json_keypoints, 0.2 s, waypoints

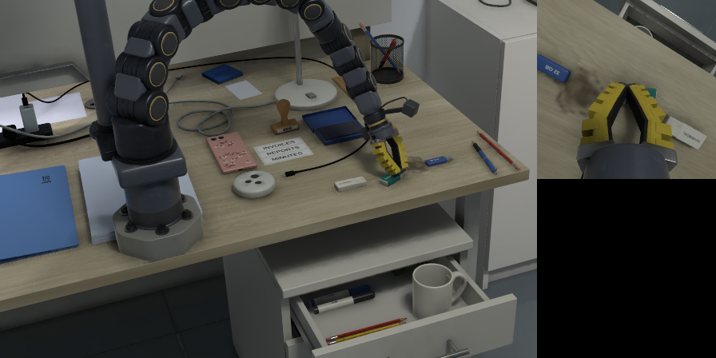R 487 0 288, 22 -47 -86, -91 -42 -1, 0. Camera -156 -1345 1170, 23 82 -52, 95 -31 -7
{"arm": {"points": [460.1, 56.0, 391.0, 495.6, 4.3, 288.2, 477.4, -4.0, 288.1]}}

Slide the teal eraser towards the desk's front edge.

{"arm": {"points": [453.3, 30.9, 392.5, 491.2, -8.4, 285.2, 474.3, -19.4, 285.1]}}
